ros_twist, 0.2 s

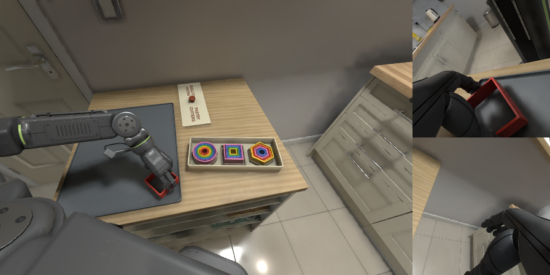R 466 -293 321, 0 0 -100, 100 0 0, 81, tips 13 -10 103, 18 89 104, 3 90 105, -11 90 102, -24 88 86. L 303 234 38, 0 0 -100, 35 94 0, 72, tips 12 1 105, 20 -84 105, 5 -83 106, -8 -34 53, -18 -33 48. Base. Head 18 51. Camera 125 25 529, 60 20 -77, 32 -95 0

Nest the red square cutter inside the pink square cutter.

right_twist: {linear: {x: 0.000, y: 0.000, z: 0.000}, angular: {x: 0.00, y: 0.00, z: 0.00}}
right_gripper: {position: 0.081}
right_thumb: {thumb_x: 0.000, thumb_y: 0.000, thumb_z: 0.000}
right_index: {index_x: 0.000, index_y: 0.000, index_z: 0.000}
right_middle: {middle_x: 0.000, middle_y: 0.000, middle_z: 0.000}
right_ring: {ring_x: 0.000, ring_y: 0.000, ring_z: 0.000}
right_little: {little_x: 0.000, little_y: 0.000, little_z: 0.000}
left_twist: {linear: {x: 0.050, y: -0.058, z: 0.132}, angular: {x: 0.00, y: 0.00, z: 0.22}}
left_gripper: {position: 0.057}
left_thumb: {thumb_x: 0.000, thumb_y: 0.000, thumb_z: 0.000}
left_index: {index_x: 0.000, index_y: 0.000, index_z: 0.000}
left_middle: {middle_x: 0.000, middle_y: 0.000, middle_z: 0.000}
left_ring: {ring_x: 0.000, ring_y: 0.000, ring_z: -0.007}
left_little: {little_x: 0.000, little_y: 0.000, little_z: 0.000}
cmd_vel: {linear: {x: 0.000, y: 0.000}, angular: {z: 0.00}}
head: {pan: 0.00, tilt: 0.00}
